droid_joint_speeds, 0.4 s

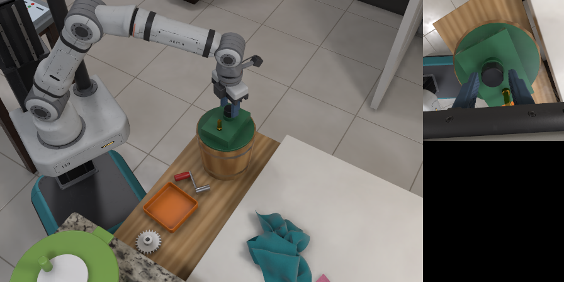R joints -47 27 77 0 76 135, 459 426 253, 0 0 -100, 100 3 0, 42. Torso joints 380. Camera 1208 -97 1306, -51 31 -80, 55 84 -2

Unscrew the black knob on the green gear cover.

[0.00, 0.01, 0.04, 0.00, -0.05, 0.00, 0.62, 0.000]
